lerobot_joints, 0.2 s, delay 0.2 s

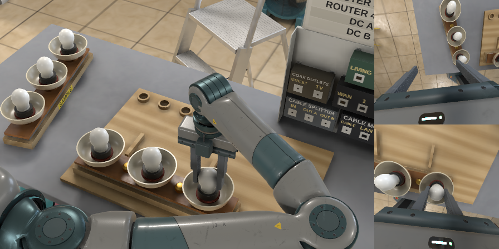R joints 93 67 -80 129 -81 99 -121, 451 -344 992, 0 -1 -100, 6 -100 1, 46. L joints -28 135 37 90 129 -90 25, 564 409 1206, 0 0 -100, 0 -100 0, 128. Torso joints 663. Base. Camera -264 -633 1917, 65 31 -70, 43 -90 -1
{"right_j1.pos": 93.1, "right_j2.pos": 67.1, "right_j3.pos": -80.1, "right_j4.pos": 128.9, "right_j5.pos": -81.3, "right_j6.pos": 99.4, "right_j7.pos": -120.6, "right_grip.pos": 36, "left_j1.pos": -28.1, "left_j2.pos": 135.3, "left_j3.pos": 36.6, "left_j4.pos": 89.5, "left_j5.pos": 128.8, "left_j6.pos": -89.7, "left_j7.pos": 24.7, "left_grip.pos": 100, "t1.pos": 663.0, "forward.pos": 0.0, "left.pos": 0.0, "turn_left.pos": 0.0}

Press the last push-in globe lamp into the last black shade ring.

{"right_j1.pos": 93.1, "right_j2.pos": 67.2, "right_j3.pos": -80.1, "right_j4.pos": 128.8, "right_j5.pos": -81.2, "right_j6.pos": 99.4, "right_j7.pos": -120.7, "right_grip.pos": 49, "left_j1.pos": -28.1, "left_j2.pos": 135.3, "left_j3.pos": 36.6, "left_j4.pos": 89.5, "left_j5.pos": 128.8, "left_j6.pos": -89.7, "left_j7.pos": 24.7, "left_grip.pos": 100, "t1.pos": 663.0, "forward.pos": 0.1, "left.pos": -0.1, "turn_left.pos": 0.0}
